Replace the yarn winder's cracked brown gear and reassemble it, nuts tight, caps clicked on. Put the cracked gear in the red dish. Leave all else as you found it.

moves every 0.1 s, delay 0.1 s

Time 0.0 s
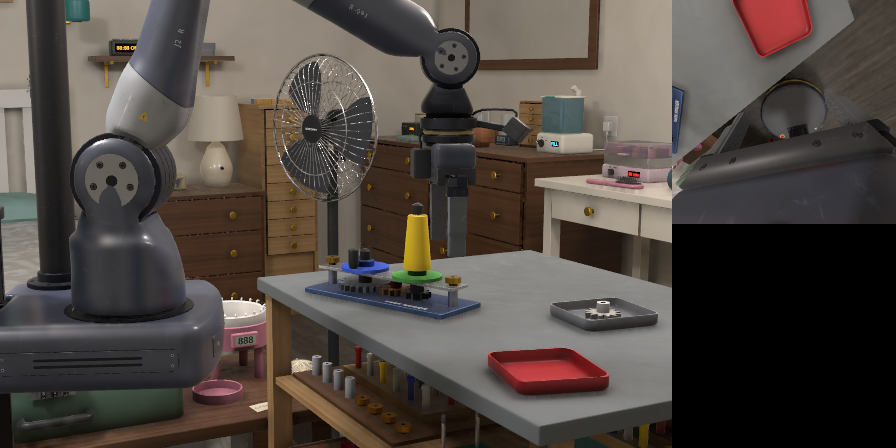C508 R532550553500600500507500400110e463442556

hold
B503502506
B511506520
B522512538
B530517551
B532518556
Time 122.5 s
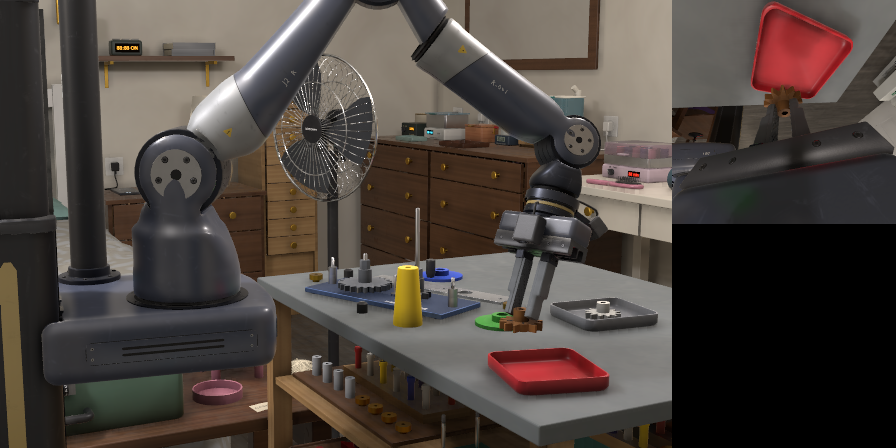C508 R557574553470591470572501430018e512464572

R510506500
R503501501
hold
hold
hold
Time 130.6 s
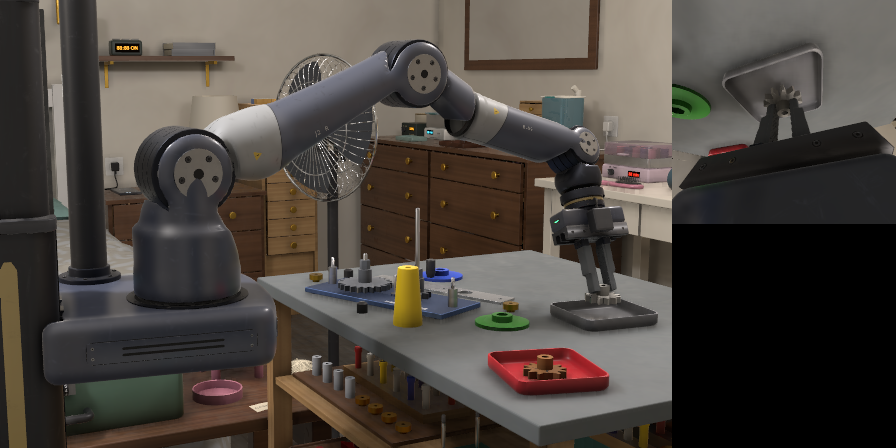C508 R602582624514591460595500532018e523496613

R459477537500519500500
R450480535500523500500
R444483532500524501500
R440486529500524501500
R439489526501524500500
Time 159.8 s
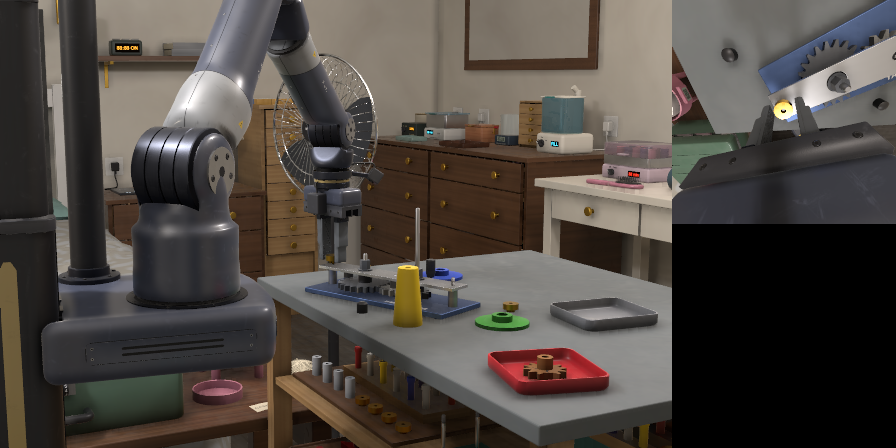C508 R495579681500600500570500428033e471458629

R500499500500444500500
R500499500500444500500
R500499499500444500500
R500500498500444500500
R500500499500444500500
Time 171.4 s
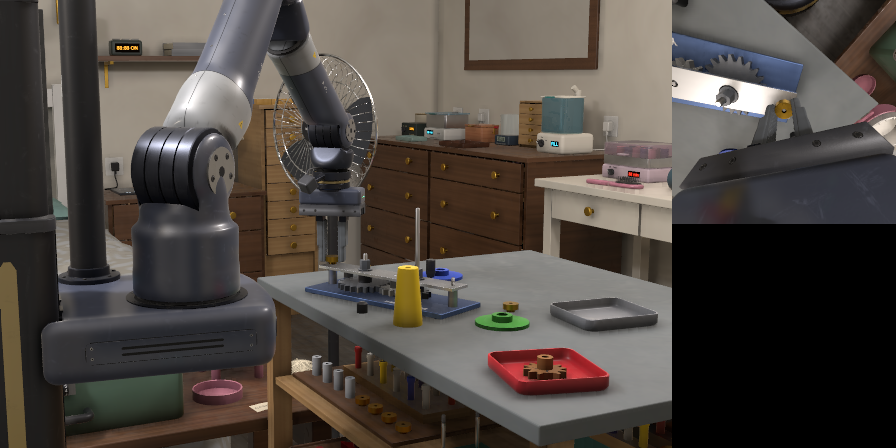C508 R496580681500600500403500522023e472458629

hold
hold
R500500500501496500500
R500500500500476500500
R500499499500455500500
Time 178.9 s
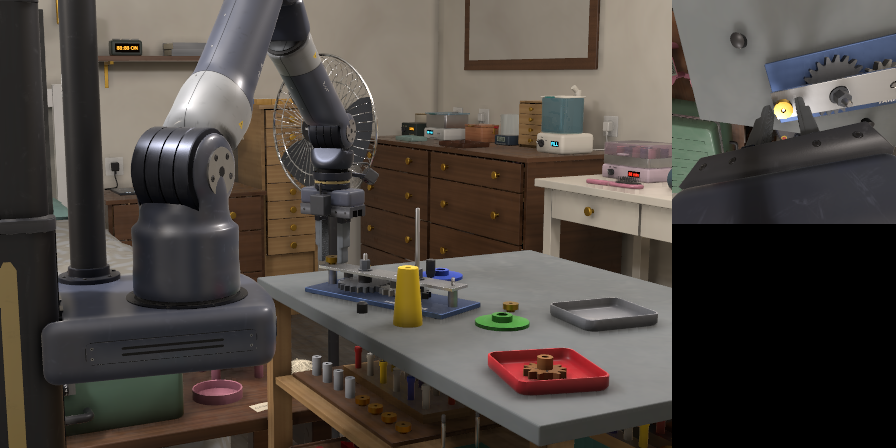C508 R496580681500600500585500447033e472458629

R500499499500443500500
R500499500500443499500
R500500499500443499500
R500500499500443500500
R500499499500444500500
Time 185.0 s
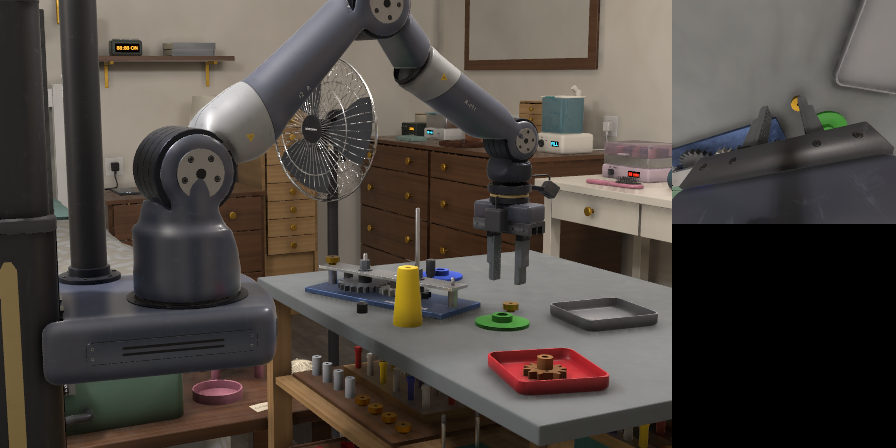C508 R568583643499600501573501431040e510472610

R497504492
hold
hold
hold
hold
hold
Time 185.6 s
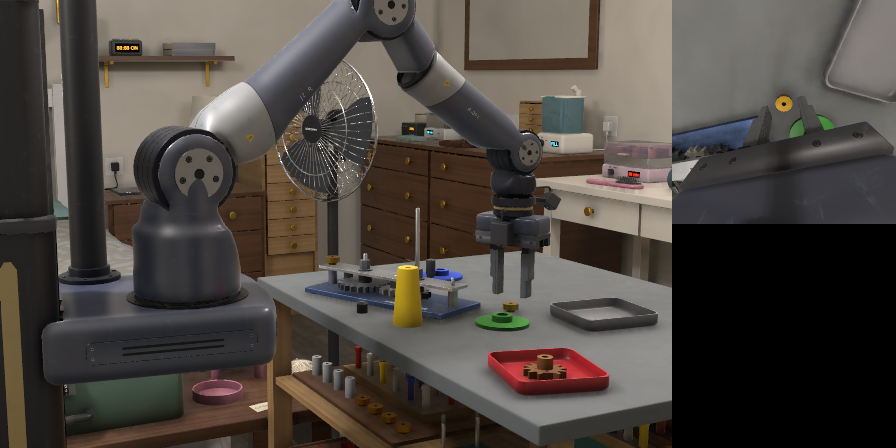C508 R568586638500600500577500436040e511472608

R500499499
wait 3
R499507499
R499514499501500500500
R499514499
R499510499
R499505499
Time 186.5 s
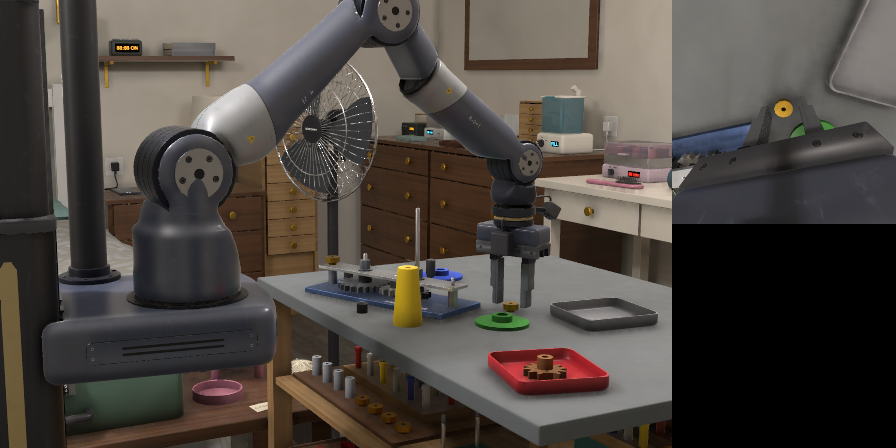C508 R568591638500600501577500436040e513475609

hold
hold
R500499500500500500460
hold
R499499499
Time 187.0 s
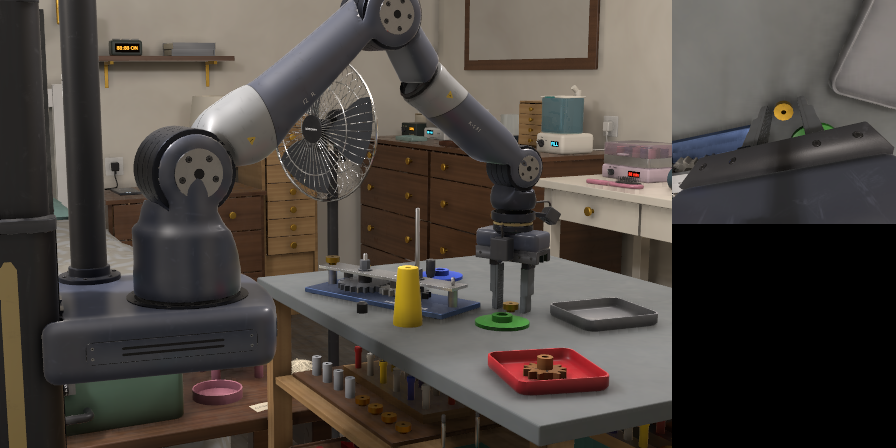C508 R568592638500600501577500436036e513475609

hold
hold
hold
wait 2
R498492499500498500500
R497484499500492500500
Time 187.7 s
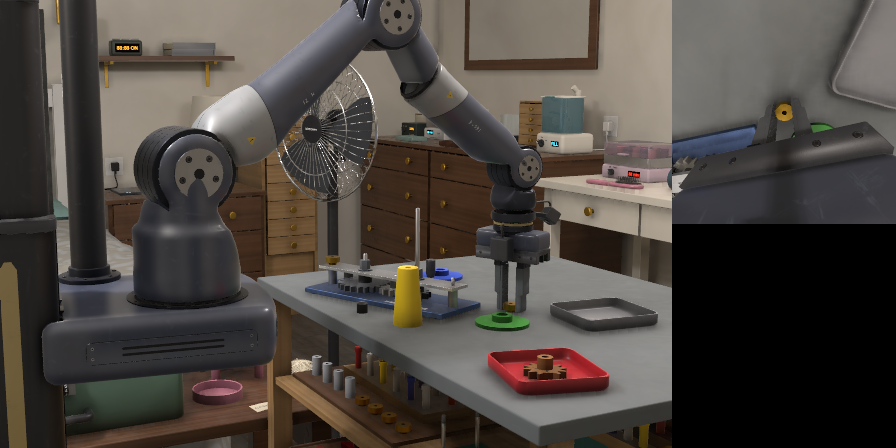C508 R568592638500600500577500436023e513475609

R493480499500476500500
R489481498500460500500
R486483498499452500500
R486485498499451500500
R485485499500450500500
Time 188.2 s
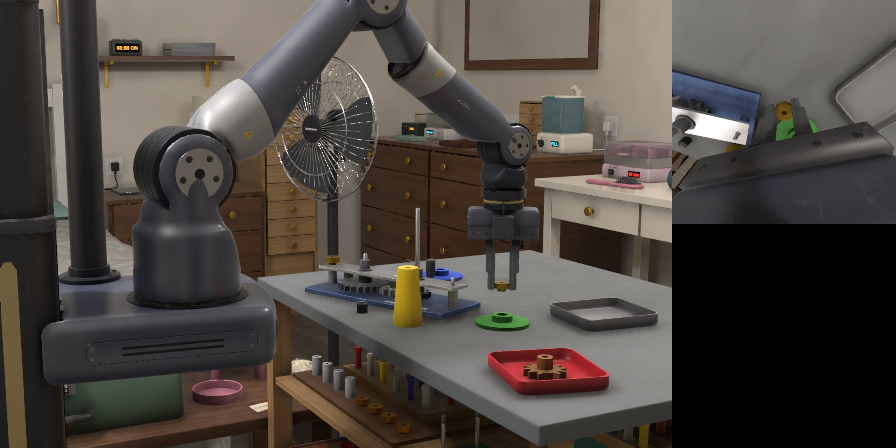C508 R563583637500600500600500493023e508468607

R485485498500449500500
R485486498500450500500
R484486498500450500500
R484487498500450500500
R483487498500449500500
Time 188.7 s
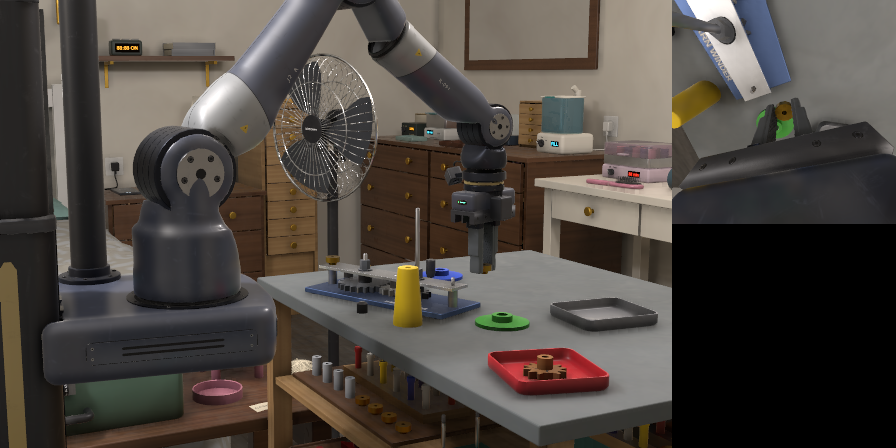C508 R555575637500600500564500577023e501461605

R483488498500450500500
R483490497500451500500
R482493497500456500500
R482497498500464500500
R488505499500479501500
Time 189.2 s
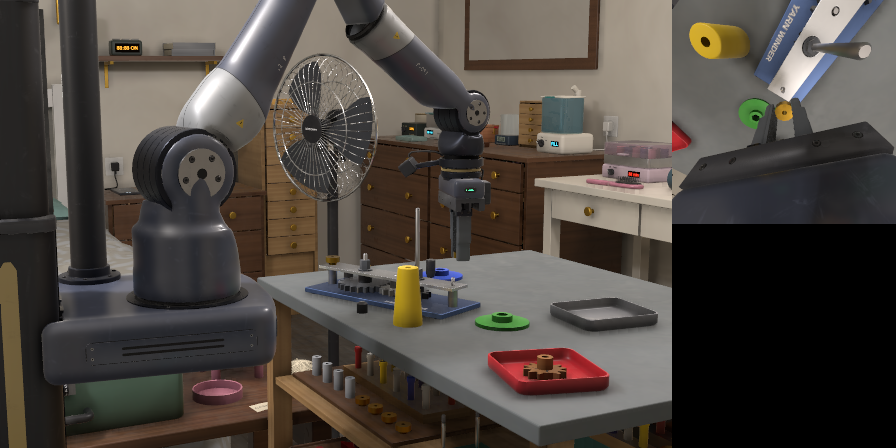C508 R546570636500600500480500598023e493454603

R496511499500492501500
R500509499
hold
hold
hold
hold
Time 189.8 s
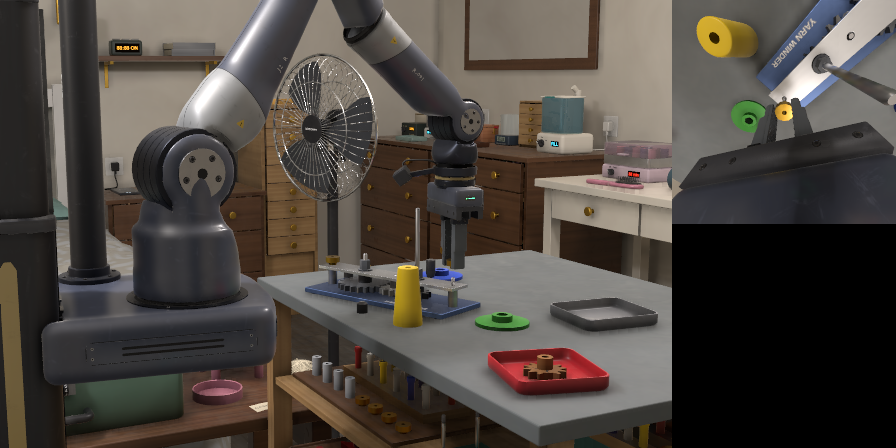C508 R544574636499600500468500595023e494455604

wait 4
R499502500500500499500
R498506500
R498509499
R499511499
R500510499
R500508499
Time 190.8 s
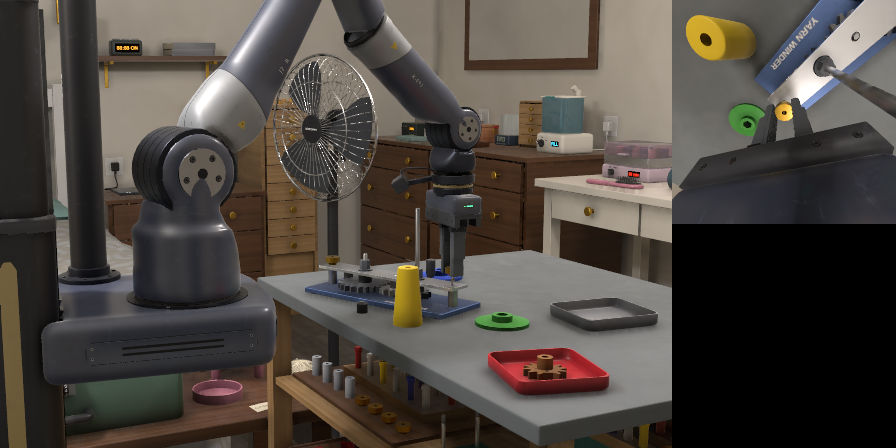C508 R544577636500600500468500595023e495456605

R500504499
hold
hold
R499500500500523499500
R499500500500546500500
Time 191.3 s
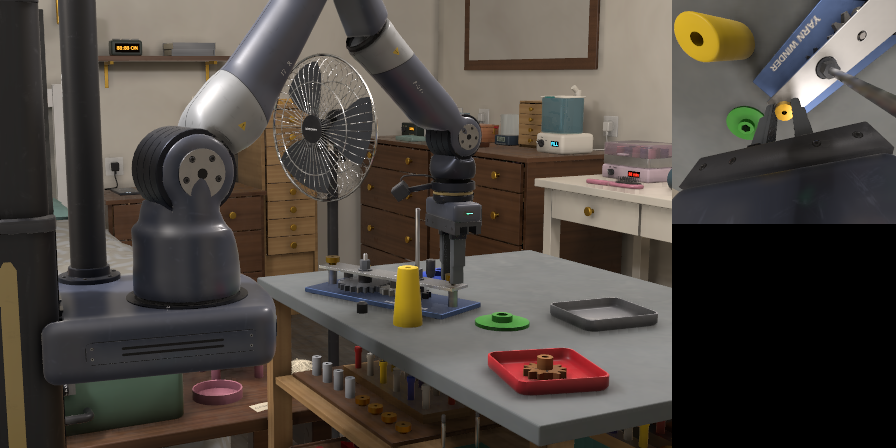C508 R544580636500600500472500596023e496457606

R499500500501554500500
R499500499501554500500
R500500499501555500500
R500500499501556500500
R499500499501556500500
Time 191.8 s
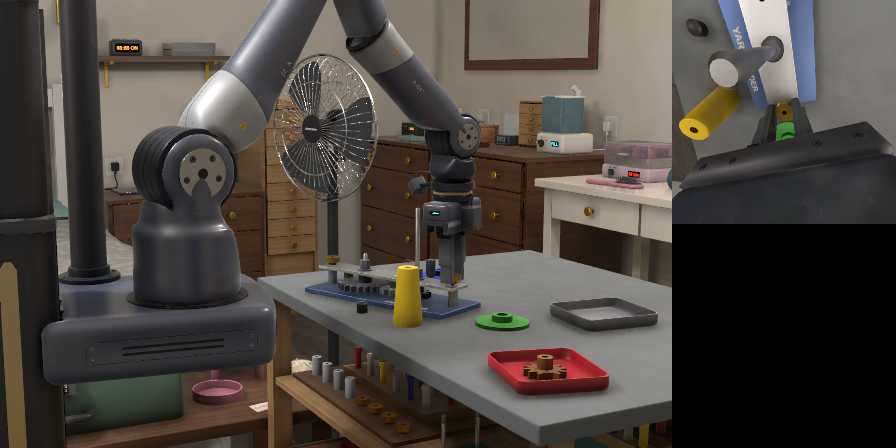C508 R544580636500600500567500574023e496457606

R499500499501555500500
R499500498501556500500
R499500498501556500500
R499500498501556500500
R499500498501555500500
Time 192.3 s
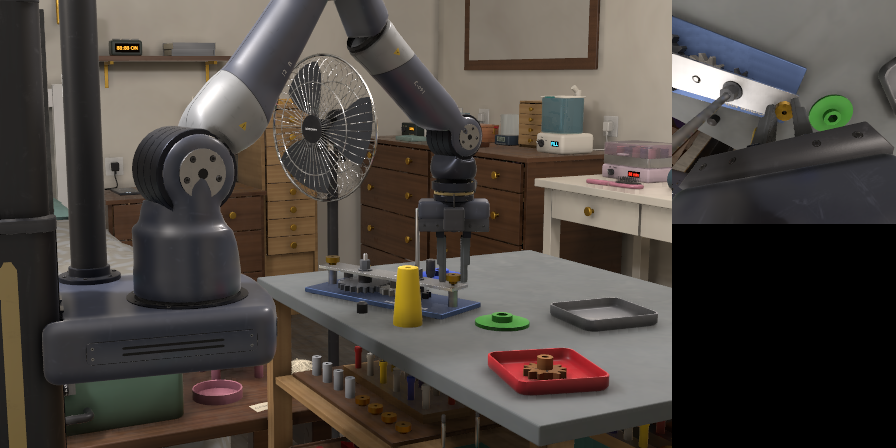C508 R544580637500600500598500479023e496458606

R498500498501556500500
R498500498500556500500
R498500498500555500500
R498500498501555500500
R498500498501555500500
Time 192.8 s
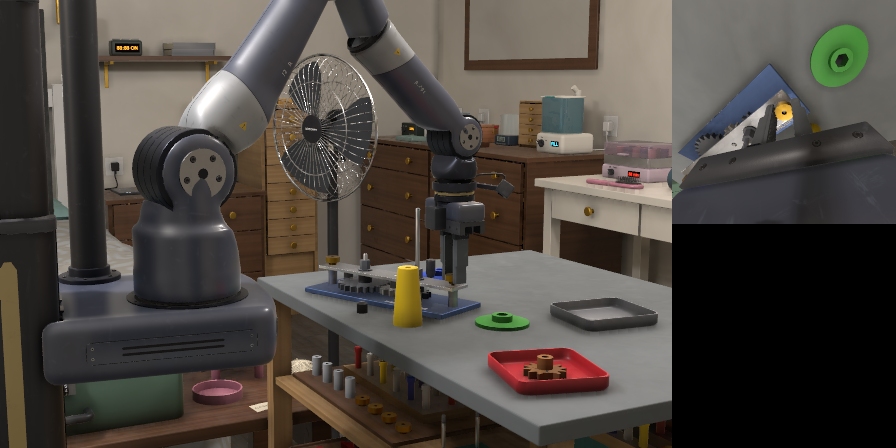C508 R545580636501600500532500405023e496458606

R497500498501556500500
R497500499501556500500
R497500499501555500500
R497500499501555500500
R497500499502555500500
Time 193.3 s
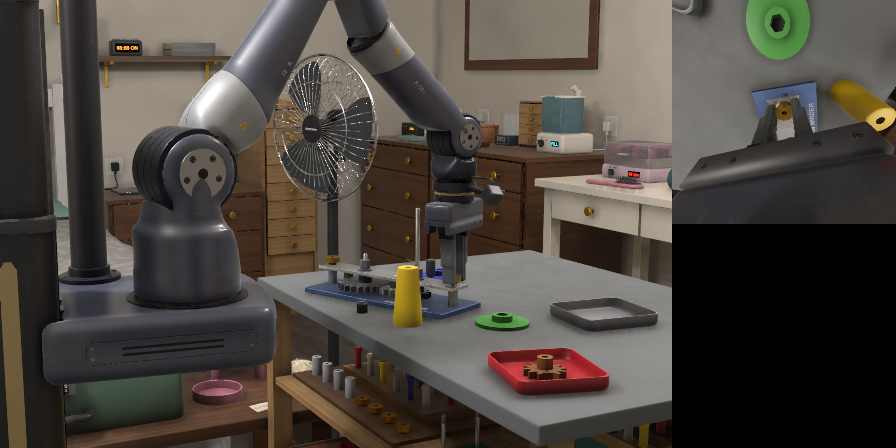C508 R544580636501600499434500425023e496458606

R497500500502556500500
R498500500501556500500
R498500500501555500500
R498500500501555500500
R498500500501554500500
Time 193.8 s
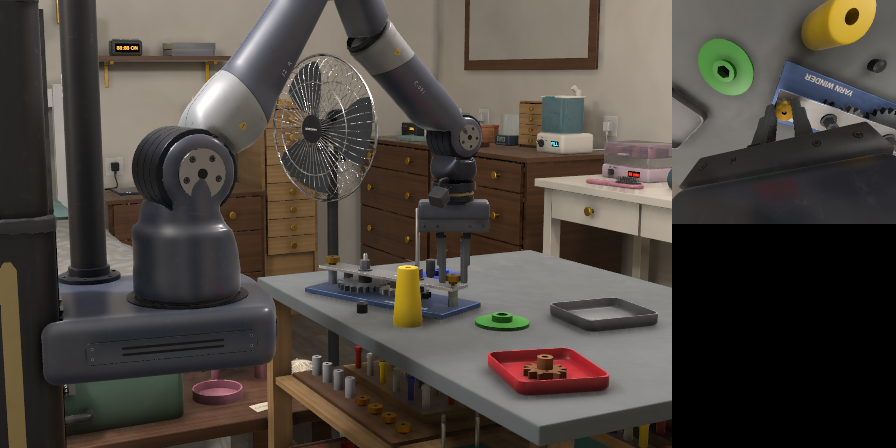C508 R544580636500600499402500520023e496458606

R498499500501551499500
R499499500501533499500
R499499500
hold
R499499500501500500500
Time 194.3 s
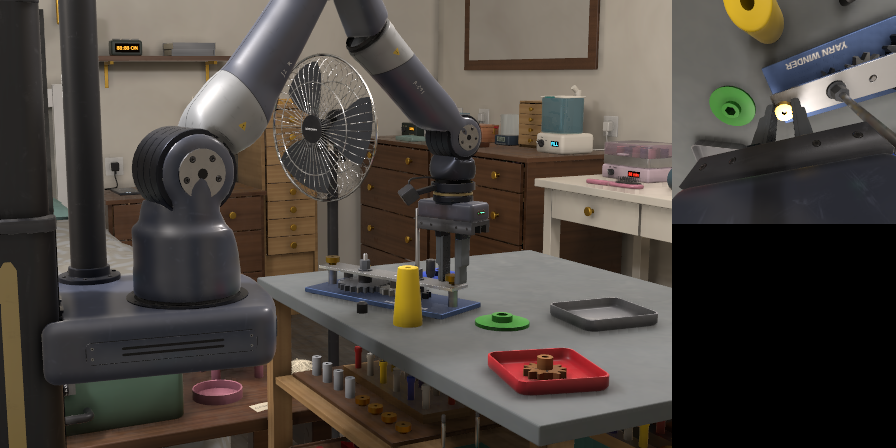C508 R544580636500600500430500572023e496457606

hold
hold
R499499500501500500510
hold
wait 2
R500500499500496500500
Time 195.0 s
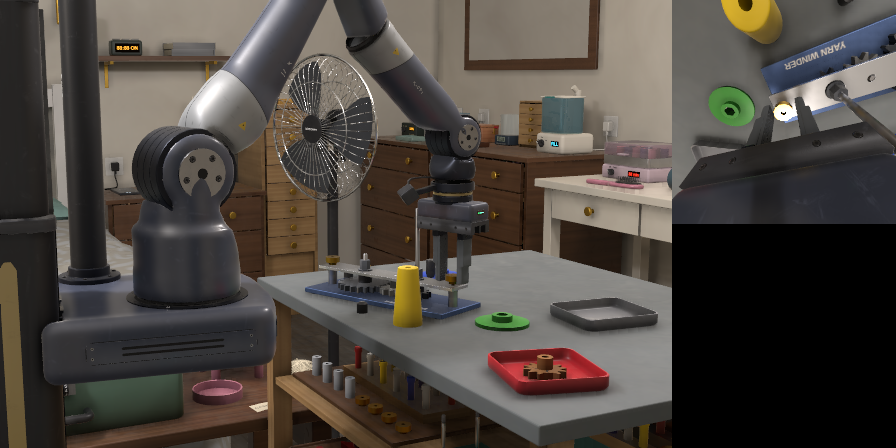C508 R544580636500600500430500572033e496457606

R500500499500476500500
R500499500500455500500
R500499499500446499500
R500499499500445499500
R500499499499444500500
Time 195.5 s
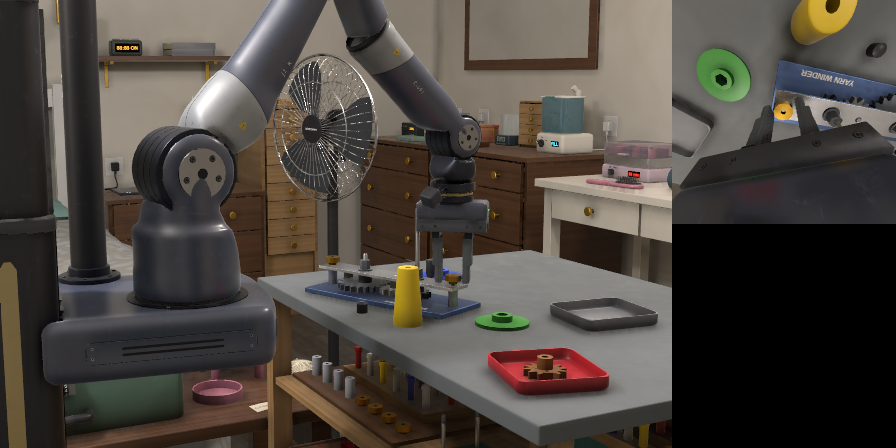C508 R544580636501600500401501514033e496457606

R500499500499444500500
R499500500500444500500
R499500499500445500500
R500499498500445500500
R500499499500444500500
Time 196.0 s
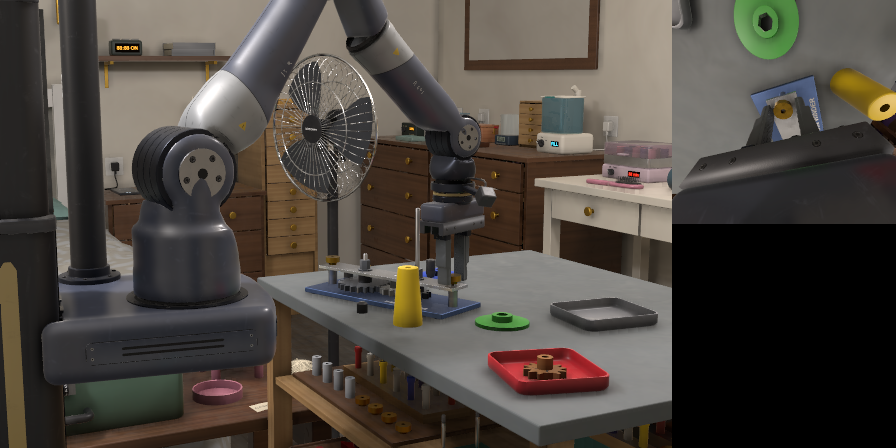C508 R544580636500600500439500421033e496457606

R499499499499443500500
R499500499499444500500
R500500500500445500500
R500499499500445500500
R499499499500445500500
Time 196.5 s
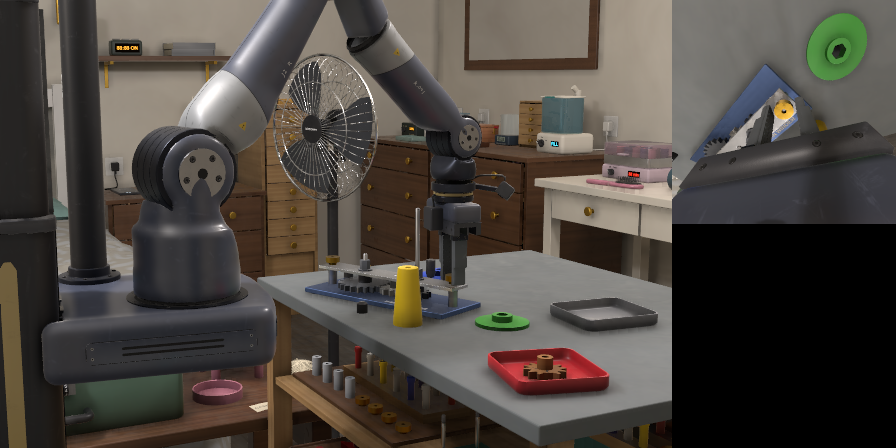C508 R544580636500600500540500408033e496458606

R499499499500444500500
R500500499499444500500
R500499499499445499500
R499499500500443500500
R499499499500444500500
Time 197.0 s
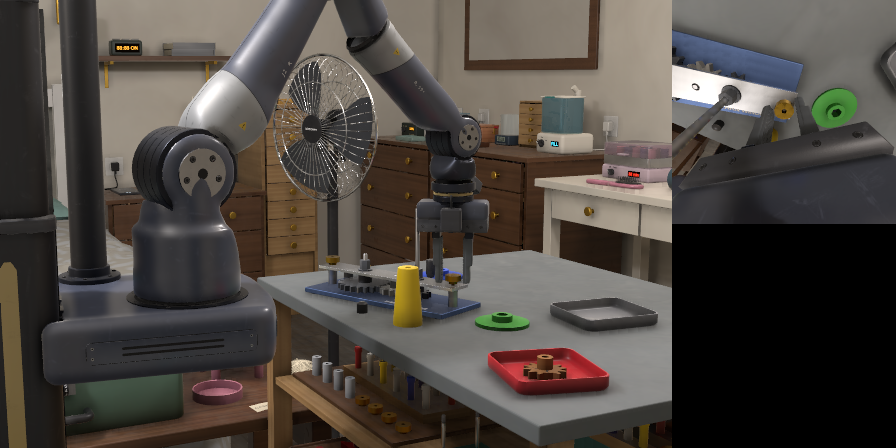C508 R544580636501600500599499489033e496457606

R500500499500444500500
R500499499500444500500
R499499499500444500500
R499499499500445499500
R500500500500445499500
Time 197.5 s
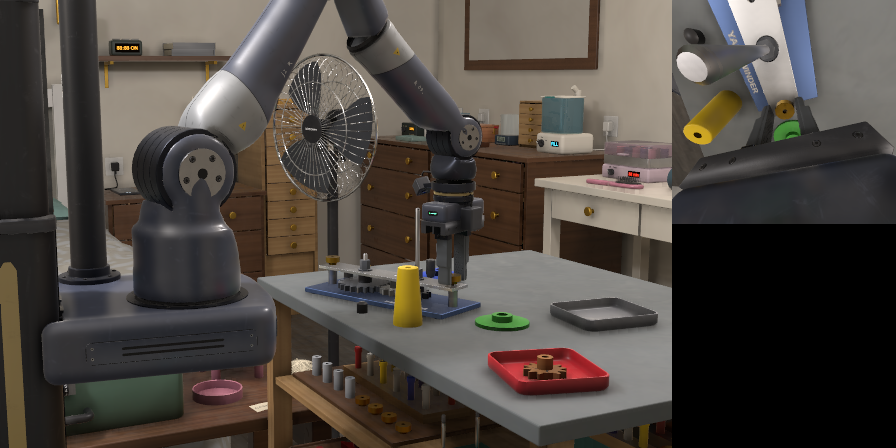C508 R544580636500600500558500581033e496457606

R500500500499447500467
R499499499499467500500
R499499499500488500500
hold
R499499499500504500500
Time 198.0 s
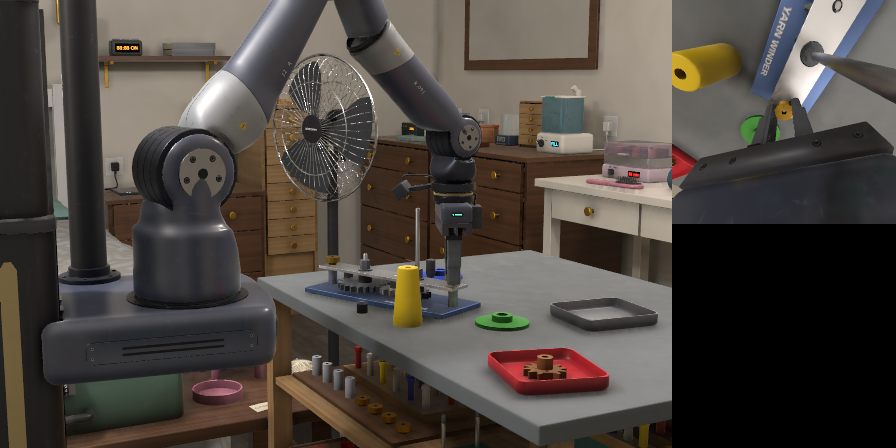C508 R544580636500600500501500600023e496458606

R499499499501524500500
R499499499501545500500
R499499499501555500500
R499499499501557500500
R499499499501556500500
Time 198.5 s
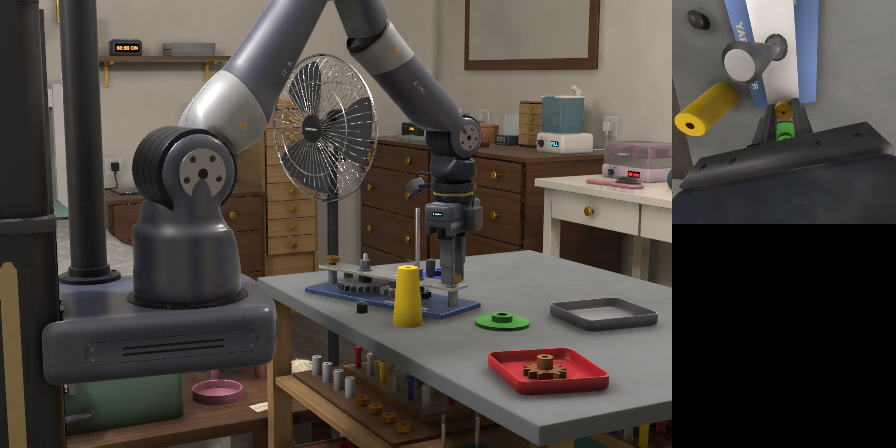C508 R544580636500600500562500578023e496458606

R499499498501556500500
R499499498501557500500
R499499498501556500500
R499499498501556500500
R499499498500556500500
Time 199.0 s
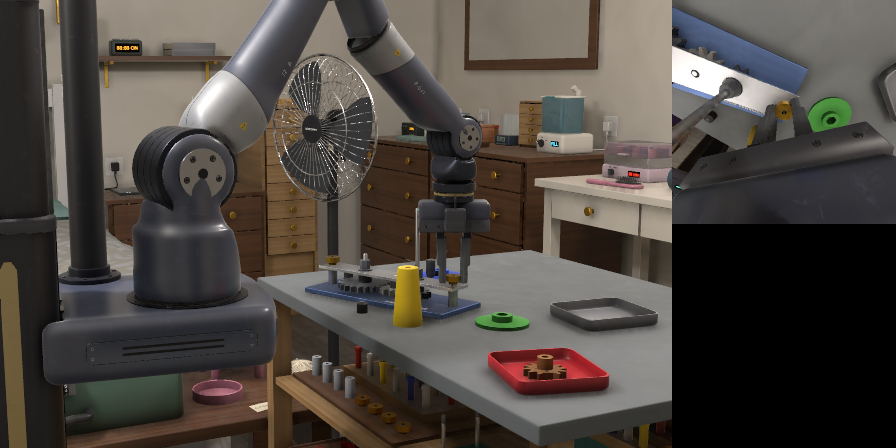C508 R544580636500600500599500485023e496458606

R498499498500557500500
R498499498501556500500
R498499498501557500500
R498499498500556500500
R498499498500556500500
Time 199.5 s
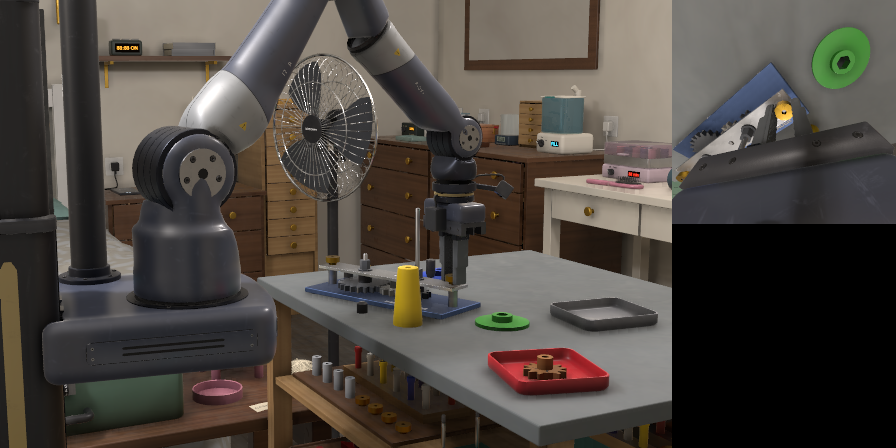C508 R544580636500600500535500406023e496458606

R498499499501556500500
R498499499501557500500
R498499499501557500500
R498499499501556500500
R498499499501556500500
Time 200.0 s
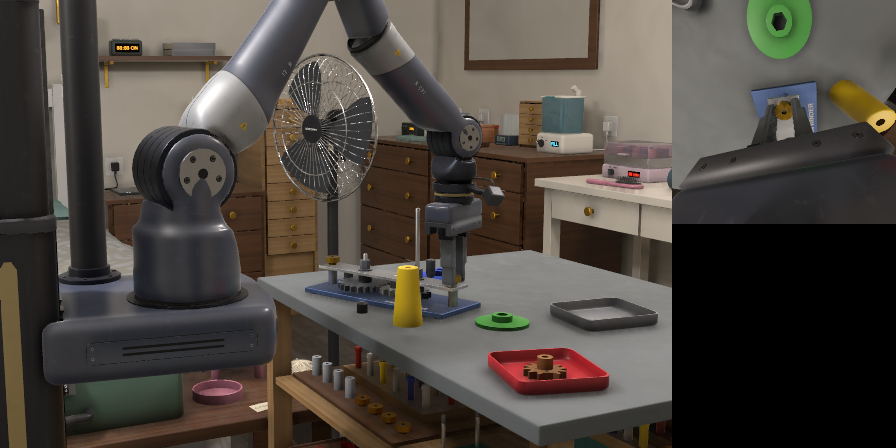C508 R544580636500600499436500424023e496458606

R498499499501557500500
R498499500501556499500
R498499500501556499500
R499499500501556499500
R499499500501556499500
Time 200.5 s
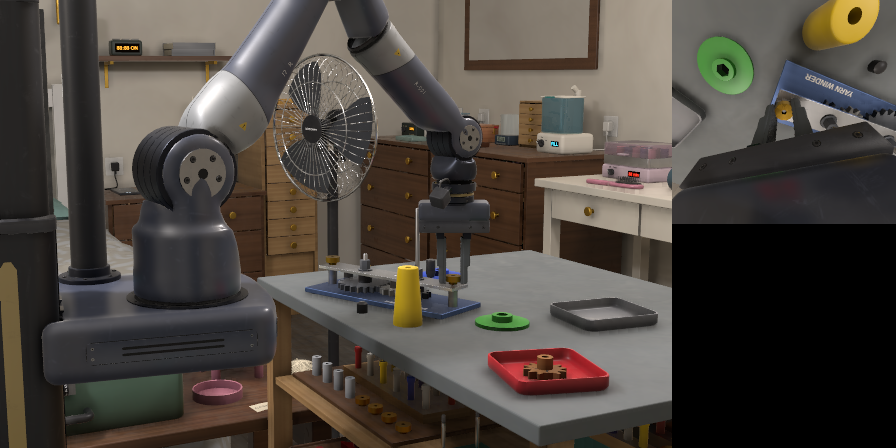C508 R544580636500600499402500518023e496458606

R499499500501553499500
R499499500501533499500
R499499500501512499500
hold
hold
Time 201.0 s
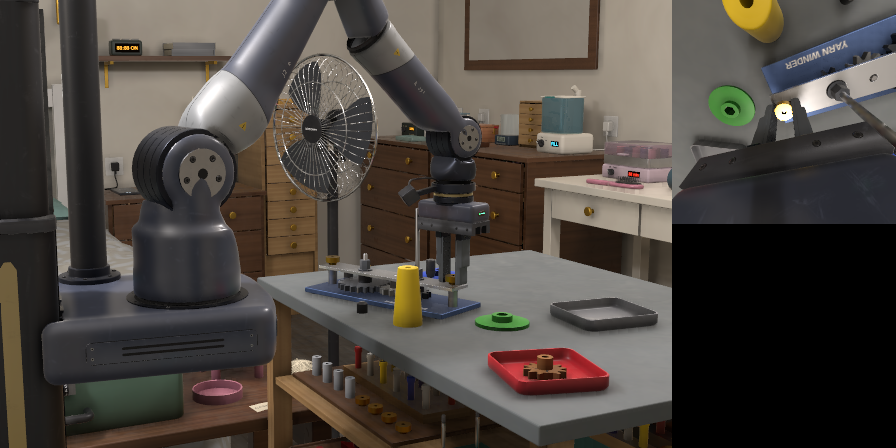C508 R544580636500600500430500572023e496458606

R499499499500500500510
hold
hold
hold
R500499500501496500500
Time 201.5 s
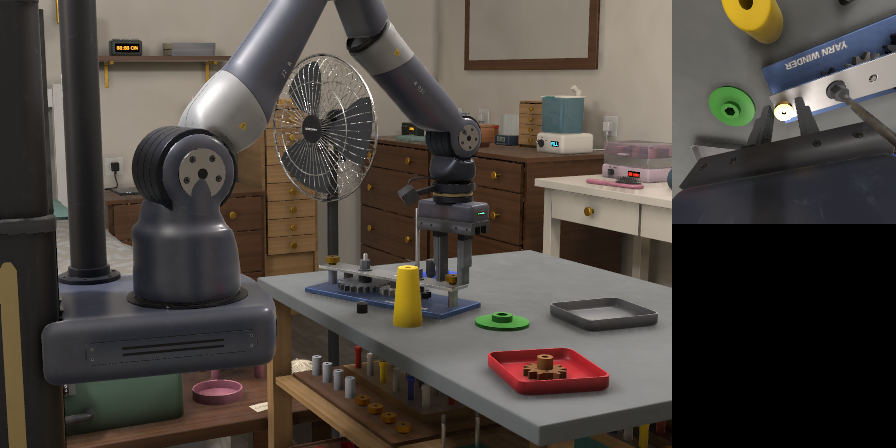C508 R544580636500600500430500572033e496458606

R500499500500477500500
R500499499500456500500
R499500499500446500500
R499500499500444500500
R499499499500444500500
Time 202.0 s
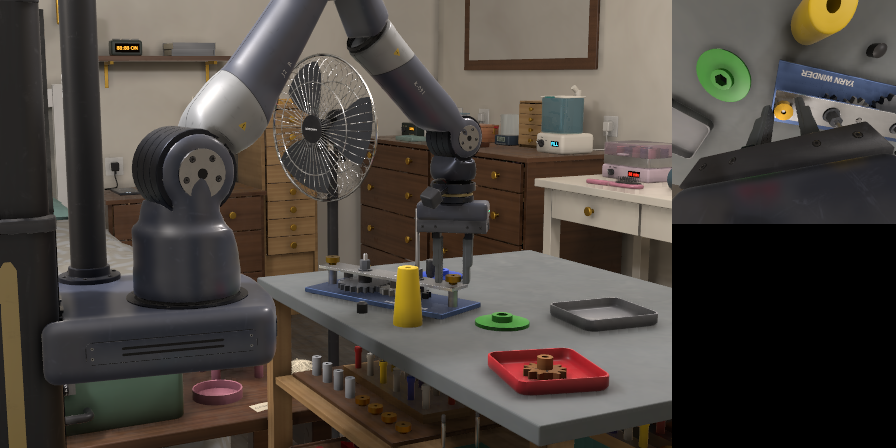C508 R544580636500600500401500514033e496458606

R500499499500444500500
R500499499500443499500
R499500500500444499500
R499499500499444500500
R500499499499444500500
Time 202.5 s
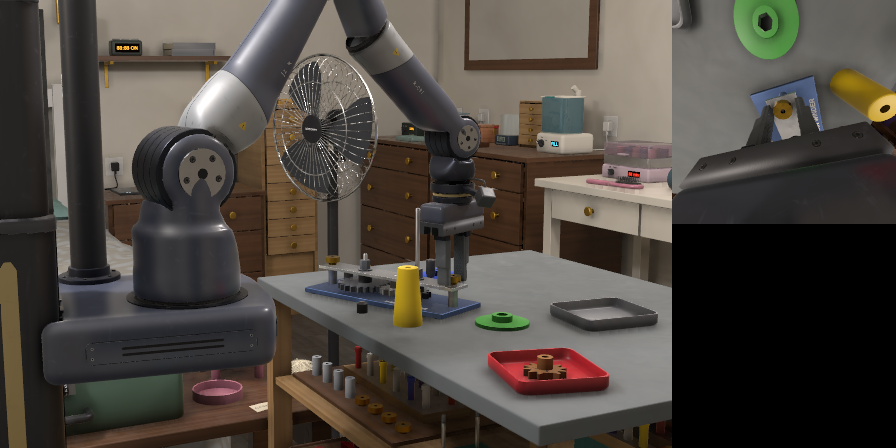C508 R544580636501600500440501420033e496457606

R500499499500445500500
R500500499500445500500
R500500499500444500500
R499499499499444500500
R499499499499444500500
